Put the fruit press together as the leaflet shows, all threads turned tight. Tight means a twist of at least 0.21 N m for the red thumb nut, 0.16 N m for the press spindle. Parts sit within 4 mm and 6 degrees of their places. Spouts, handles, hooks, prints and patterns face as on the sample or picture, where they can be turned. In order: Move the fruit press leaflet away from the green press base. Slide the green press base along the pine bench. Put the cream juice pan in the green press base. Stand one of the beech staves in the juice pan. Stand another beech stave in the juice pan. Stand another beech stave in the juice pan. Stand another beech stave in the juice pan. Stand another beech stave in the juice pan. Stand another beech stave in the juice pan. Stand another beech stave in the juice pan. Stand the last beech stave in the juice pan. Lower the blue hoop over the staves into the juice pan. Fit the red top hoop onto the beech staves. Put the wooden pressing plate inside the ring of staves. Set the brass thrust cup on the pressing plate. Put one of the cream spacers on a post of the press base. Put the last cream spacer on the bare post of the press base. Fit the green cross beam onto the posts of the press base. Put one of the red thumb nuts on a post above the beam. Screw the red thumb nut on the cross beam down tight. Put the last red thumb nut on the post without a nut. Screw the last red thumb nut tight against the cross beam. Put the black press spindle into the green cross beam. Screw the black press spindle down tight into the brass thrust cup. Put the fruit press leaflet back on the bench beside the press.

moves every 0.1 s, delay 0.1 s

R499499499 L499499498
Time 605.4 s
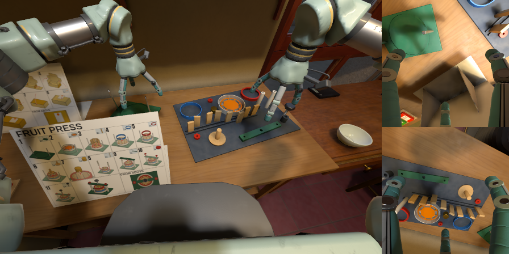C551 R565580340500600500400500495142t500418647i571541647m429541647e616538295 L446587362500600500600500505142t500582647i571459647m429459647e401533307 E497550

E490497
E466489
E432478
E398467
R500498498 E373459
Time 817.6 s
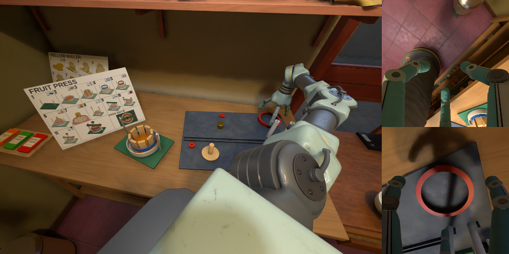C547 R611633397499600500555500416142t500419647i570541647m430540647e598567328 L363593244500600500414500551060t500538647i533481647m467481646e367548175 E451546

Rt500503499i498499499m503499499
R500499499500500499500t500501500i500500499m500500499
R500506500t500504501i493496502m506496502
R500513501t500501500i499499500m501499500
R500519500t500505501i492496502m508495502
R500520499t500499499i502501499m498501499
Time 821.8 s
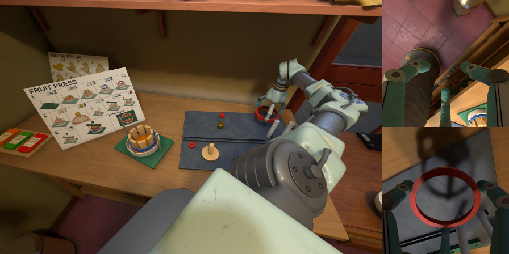C547 R599627395500600500554500416117t500433647i558533647m443532647e601566324 L363593244500600500414500551060t500538647i533481647m467481646e367547175 E451546

R424477481e498501503
R422477481500501501500e494497509
R423477480e489494516
R423477480499501501500e486493519
R423477480499502501500e480489526
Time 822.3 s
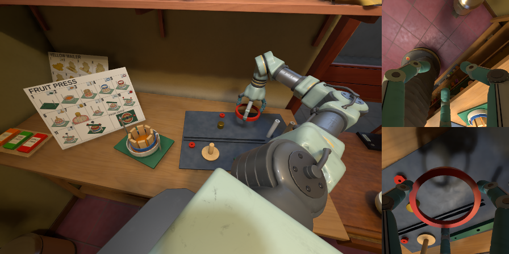C547 R567617387501600501552500415117t500433647i558533647m443532647e601566325 L364593244500600500414500551060t500538647i533481647m467481646e367547175 E451546

R423478480e476487529
R423478480e472482532
R423478480500501500500
R423479480
R423479479500502501500
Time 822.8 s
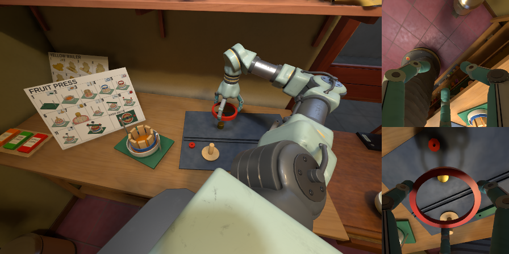C547 R534609379501600500551500414117t500433647i558533647m443532647e592560336 L364593244500600500414500551060t500538647i533481647m467481646e368547175 E451546

R423480479
R423481479500502501500
R423483478
R423484478499502500500e435467528
R422485477e431470524
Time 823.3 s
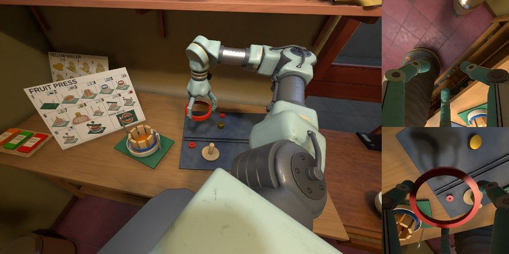C547 R502602371501600501549500413117t500433647i558533647m443532647e572546350 L364593244500600500414500551060t500538647i533481647m467481646e368547175 E451546

R422486478500502501500e427475520
R422488477e426480515
R422491477500502501500e424484510
R422496477
R424503477
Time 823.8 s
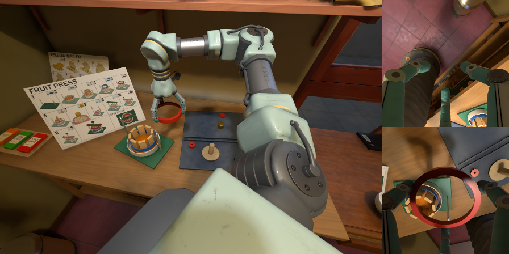C547 R469597362501600500547500411117t500433647i558533647m443532647e542535358 L364593244500600500414500551060t500538647i533481647m467481646e368547175 E451546

R433516480500501501500
R445529483
R459540488500501501500
R470544491
R482539495
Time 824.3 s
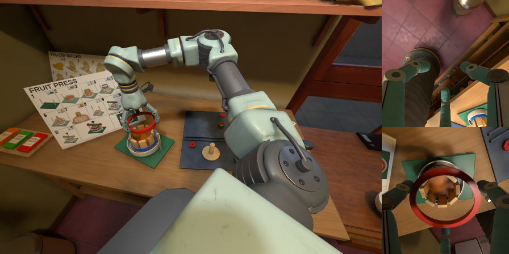C547 R443607355501600500545499411117t500433647i558533647m443532647e515538359 L364593244500600500414500551060t500538647i533481647m467481646e369547175 E451546

R492530497
R498516499
hold
hold
hold
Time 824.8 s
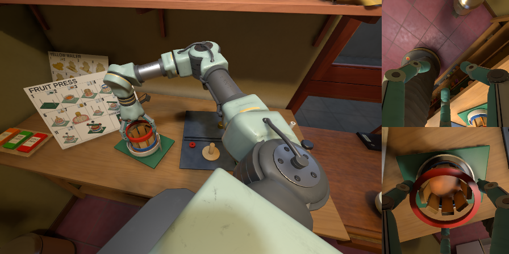C547 R439617354501600500545500411117t500433647i558533647m443532647e509545358 L364593244500600500414500551060t500538647i533481647m467481646e368547174 E451546

hold
hold
R502499500
R503499501
hold
R502499500
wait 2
